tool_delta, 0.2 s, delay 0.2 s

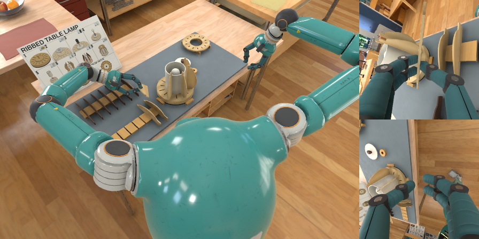R 311 658 779, -25 95 19, 68 31 -67, 13, tips 0 -16 146, 12 15 147, -12 15 147. L -172 792 751, 88 46 7, -36 76 -54, 0, tips 0 8 145, 12 -8 147, -12 -8 146. Base. Camera 953, 2 81 59, 100 -2 0

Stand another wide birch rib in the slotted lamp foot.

R500500500500500500499 L474466511530506414500t500487494i500510495m500509496 B500500500
